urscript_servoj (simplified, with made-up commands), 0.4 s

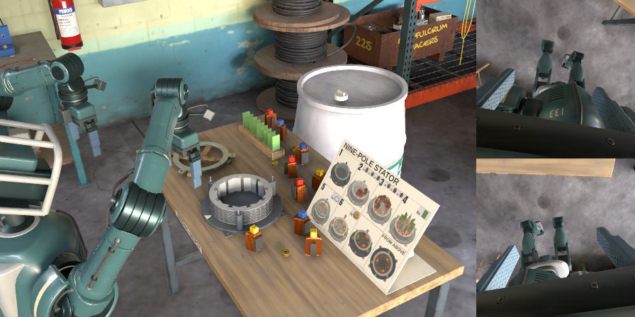R joints 159 28 -124 81 -34 107 -138, 377 -177 460, 0 0 -100, 0 -100 0, 110. L joints 161 27 -105 91 153 -108 66, 271 100 473, 0 0 -100, 0 -100 0, 110. Torso joints 380. Base. Camera -177 -1057 1130, 54 65 -53, 75 -66 -5
right: servoj([2.7788, 0.4843, -2.1723, 1.4074, -0.5985, 1.8655, -2.4034])
right: rq_move(0)
left: servoj([2.8056, 0.4716, -1.8372, 1.5955, 2.6726, -1.8798, 1.1553])
left: rq_move(0)
set_torso([0.380])
set_base([0.000, 0.000, 0.0000])

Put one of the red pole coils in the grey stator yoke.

right: servoj([2.7797, 0.4847, -2.1721, 1.4074, -0.5982, 1.8660, -2.4031])
set_base([0.001, 0.011, -0.0195])
